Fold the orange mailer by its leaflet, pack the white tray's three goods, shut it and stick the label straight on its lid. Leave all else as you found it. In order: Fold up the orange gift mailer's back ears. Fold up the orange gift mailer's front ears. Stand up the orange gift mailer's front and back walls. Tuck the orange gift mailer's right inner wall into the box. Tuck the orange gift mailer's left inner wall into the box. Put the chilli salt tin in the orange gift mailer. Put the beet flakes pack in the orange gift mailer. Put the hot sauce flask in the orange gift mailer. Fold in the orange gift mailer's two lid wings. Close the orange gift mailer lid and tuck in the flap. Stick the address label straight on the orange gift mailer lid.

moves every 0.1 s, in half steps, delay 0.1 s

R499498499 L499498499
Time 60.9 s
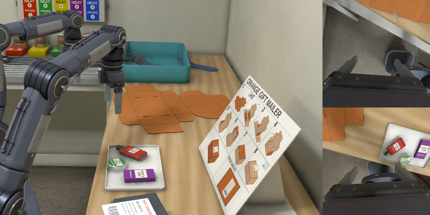C521 R463630585500600500538500407110e428586517 L416634671500600500538500407110e358584619

R499494499 L499492499
R499480499e500482500 L499480499e500482500
R499464496e500462500 L499464496e500464500
R499450496e500454500 L499450496e500454500
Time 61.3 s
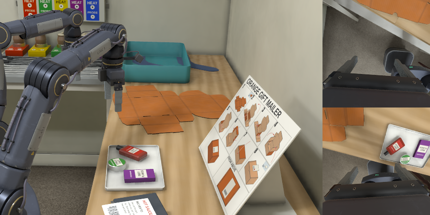C521 R463626585500600500538500407110e428583517 L416630671500600500538500407110e358580619

R499444499e501458504 L500444497e503456500
R499450499e503458503 L499450499e503458500
R500456497e501458501 L499454499e501458501
R500460497e500458500 L499458499e500458500
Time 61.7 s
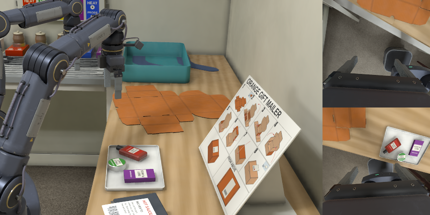C521 R463617585500600500538500407110e428576517 L416621671500600500538500407110e359573619

R499468499e500456497 L500466497e500456500
R497486497e500472497 Le500474500
hold
L499498499
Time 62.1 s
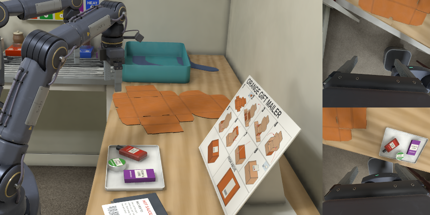C521 R463612585500600500538500407110e428568517 L416616671500600500538500407110e358565619

hold
hold
hold
B502504499
B506511497
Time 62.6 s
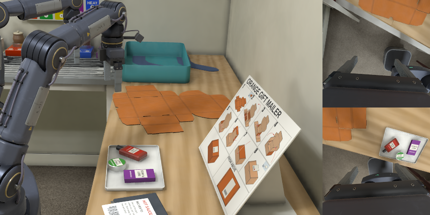C521 R463612585500600500538500407110e428568517 L416616671500600500538500407110e359565619

B511520495
B516529494
B520536492
B524542490
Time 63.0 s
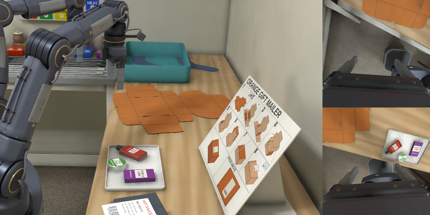C521 R466612594500600500536500407110e429568529 L419615681500600500536500407110e362565632

B527547489
B530553487
B532557486
B533559486
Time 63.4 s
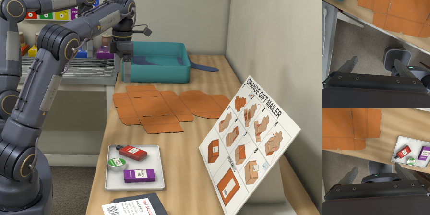C521 R470612612500600500533500406110e431568545 L427615700500600500533500406110e367565650

B535563486
B534561486
B535561485
B534560485
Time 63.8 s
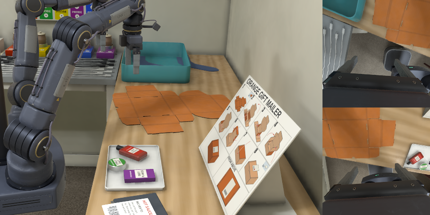C521 R477612637500600500530500404110e436568572 L437616727500600500529500404110e375565679

R500498497 B533558486
B530554488
B527549489
B523542490
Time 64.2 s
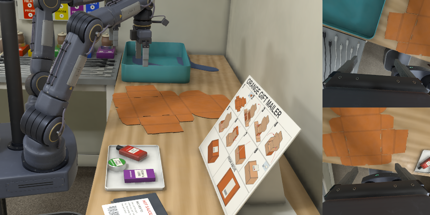C521 R485612660500600500526500403110e441568597 L449616751500600500526500403110e385565706

B520536491
B516529493
B511520495
B507512497
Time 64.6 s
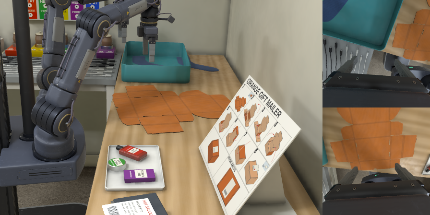C521 R491612675500600500523500403110e445568612 L457616767500600500523500403110e392565724

hold
hold
hold
hold
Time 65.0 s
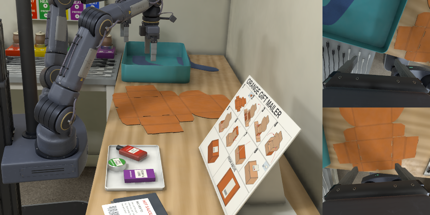C521 R492612677500600500523500403110e446568615 L458615770500600500522500403110e393565727

hold
hold
hold
R514510482500500500460 L515506478500500500460
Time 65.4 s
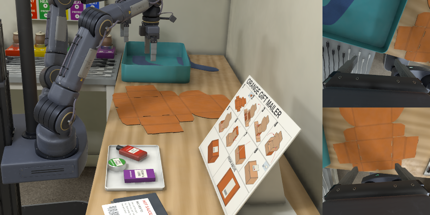C521 R492612677500600500523500403110e446568616 L458616770500600500522500403110e393565727

R531524463503500500460 L534514458499500499460
R549538444504500502460 L554520437499500499460
R555542436506500500500 L561524428497500500500
R560546432 L567528425497500500460
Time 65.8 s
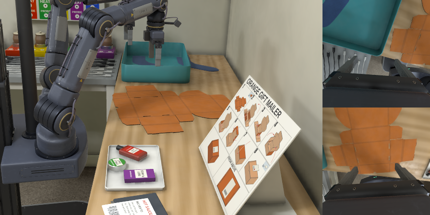C521 R499618669499600501523502403102e448567609 L467619761500600499523499403098e397566727

R561546431503500500460 L567528422496500498460
R562548432504500502464 L567528422497500497468
R561548433506500500500 L567526422
R556552440 L567526425497500500500
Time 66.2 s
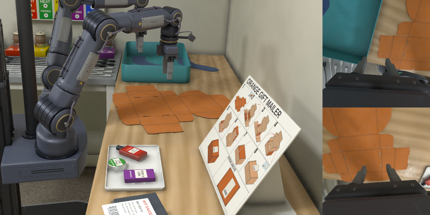C521 R511627657498600504523504403051e452569604 L480625747501600497523497403047e404567728

R555560447503500500500 L567528422496500498500
R550570463 L566528426
R542574475 L562530432497500497500
R532568487501500499500 L556536446
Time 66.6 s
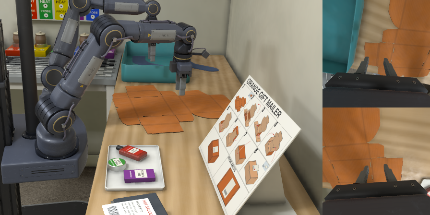C521 R523640646498600507523507403044e458572601 L494631731501600495523495403044e415569726

R523556493 L547542460497500500500
R510530496 L539552478
L537564493
L528564504
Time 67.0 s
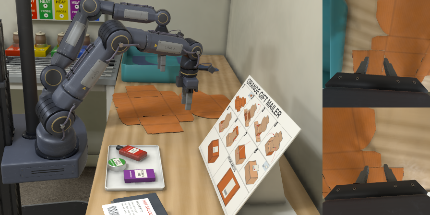C521 R529652644498600507523507403044e463576601 L505640722501600494523494403044e426573725

L518552508
L508530506
hold
R499498499
